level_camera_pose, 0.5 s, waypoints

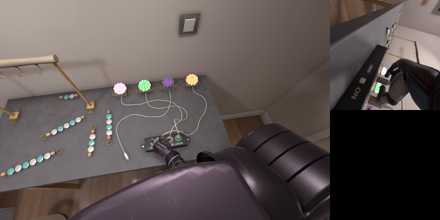R -19 680 220, 4 44 90, -99 -8 9, 12, tips 13 21 91, 14 56 91, 6 36 57, -9 35 50, -18 34 45. Base. Head -24 62. Camera 1531, 0 88 48, 100 0 0
R495670305504544590401492509012t500500500i500500500m500500500r500500500l500500500 B500500500 E500500

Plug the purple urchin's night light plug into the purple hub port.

R495670302504544590401492509015t500498500i500503500m500500505r500498505l500499503
